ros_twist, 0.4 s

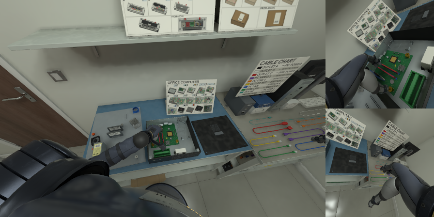R 409 -410 434, 0 0 -100, 100 0 0, 96, tips 15 -12 123, 21 106 124, 4 106 125, -13 107 122, -28 104 102. L 403 176 138, 10 -1 -100, -99 5 -10, 67, tips 15 -6 124, 24 -87 125, 6 -88 125, -10 -40 66, -21 -39 60. Base. Camera 122 28 788, 60 24 -76, 37 -93 0

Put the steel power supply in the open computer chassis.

right_twist: {linear: {x: 0.000, y: 0.000, z: 0.000}, angular: {x: 0.00, y: 0.00, z: 0.00}}
right_gripper: {position: 0.096}
right_thumb: {thumb_x: 0.000, thumb_y: 0.000, thumb_z: 0.000}
right_index: {index_x: 0.000, index_y: 0.000, index_z: 0.000}
right_middle: {middle_x: 0.000, middle_y: 0.000, middle_z: 0.000}
right_ring: {ring_x: 0.000, ring_y: 0.000, ring_z: 0.000}
right_little: {little_x: 0.000, little_y: 0.000, little_z: 0.000}
left_twist: {linear: {x: -0.051, y: 0.221, z: -0.014}, angular: {x: 0.03, y: -0.12, z: 1.19}}
left_gripper: {position: 0.067}
left_thumb: {thumb_x: 0.000, thumb_y: 0.000, thumb_z: 0.000}
left_index: {index_x: 0.000, index_y: 0.000, index_z: 0.000}
left_middle: {middle_x: 0.000, middle_y: 0.000, middle_z: 0.000}
left_ring: {ring_x: 0.000, ring_y: 0.000, ring_z: 0.000}
left_little: {little_x: 0.000, little_y: 0.000, little_z: 0.000}
cmd_vel: {linear: {x: 0.000, y: 0.000}, angular: {z: 0.000}}
